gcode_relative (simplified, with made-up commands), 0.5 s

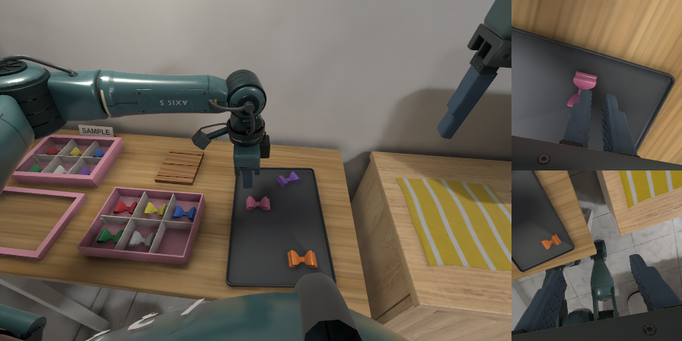R 375 -182 330, 0 0 -100, 0 -100 0, 68. L 465 114 79, 0 0 -100, 97 26 0, 13. Base. Head 12 46. Camera 108 17 493, 68 15 -72, 21 -98 0

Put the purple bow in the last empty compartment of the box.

T2 G91 G1 X-0.7 Y0.1 Z0.2 A0.1 B-0.1 C0.0 S7.2
